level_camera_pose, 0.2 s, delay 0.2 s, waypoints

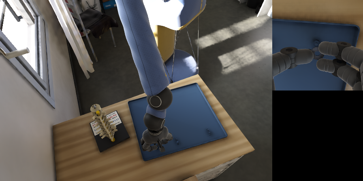R -3 884 304, 0 100 -1, -97 0 -25, 6, tips 0 -18 158, 15 11 160, -15 9 160. Base. Camera 935, -9 81 58, 99 11 0
R499721326500600499403500475006t500500500i500500500m500500500 B500500500

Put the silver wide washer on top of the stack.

R490693332500600499403500474000t500503498i500497499m500498499
